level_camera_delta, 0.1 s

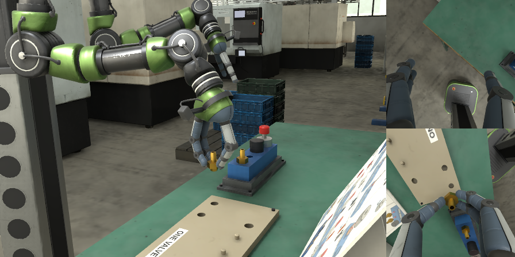R 35 281 780, 0 100 0, -70 0 71, 18, tips 0 -18 145, 12 18 147, -12 17 146. L 122 178 1344, 37 93 7, 9 4 -99, 126, tips 0 75 145, 12 -74 147, -12 -74 147. Base. Camera 397, -1 26 97, 100 3 0

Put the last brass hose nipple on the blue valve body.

R525484541500477500485t500509497i500491497m500493498 L500500500 B500500500
